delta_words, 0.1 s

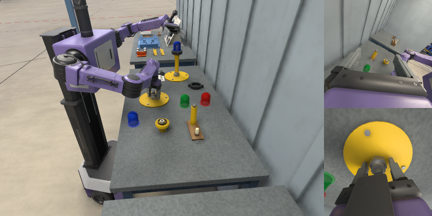R -71 632 1081, 0 100 0, -85 0 53, 62. L 80 270 1188, 32 20 -93, -91 -22 -36, 94. Base. Camera 1418, -2 56 83, 100 3 0

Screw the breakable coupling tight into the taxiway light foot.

R right 0 ccw 7 L right 0 B500500500
